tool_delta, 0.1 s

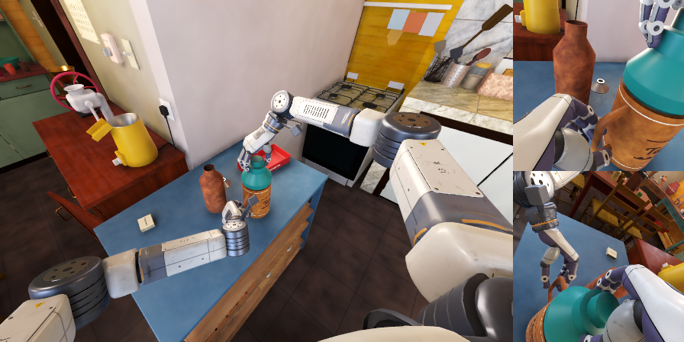R 0 464 531, 1 100 1, -92 1 -38, 56, tips 15 11 124, 23 83 125, 6 82 125, -10 43 56, -22 42 51. L -37 605 445, 46 71 54, 76 0 -65, 18, tips 15 -31 124, 21 -63 125, 4 -64 126, -12 -64 122, -28 -66 110. Base. Head -21 43. Camera 1467, 0 68 73, 100 0 0

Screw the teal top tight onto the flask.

R499499505499500552485t503530494i498485499m500485497r500500500l501499501 L500499501500500500501t500500500i500499500m500500500r500500500l500500500 B500500500 E500500
